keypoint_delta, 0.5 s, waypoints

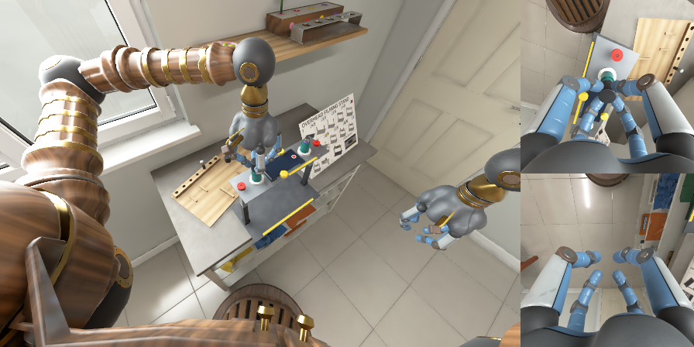R 480 558 222, 0 100 0, 19 0 98, 38, tips 0 -29 179, 28 0 179, 0 29 178, -28 0 179. L -13 438 383, 0 100 0, -98 0 -21, 25, tips 0 23 176, 23 0 176, 0 -22 176, -22 0 176. Base. Camera 807, 0 79 61, 100 0 0

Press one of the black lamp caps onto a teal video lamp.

R500500500499500496501500505t500500500i501500500m500499499r501500500 L500511500514500504485500497t500476484i470498481m500538470r529498483 B500500500
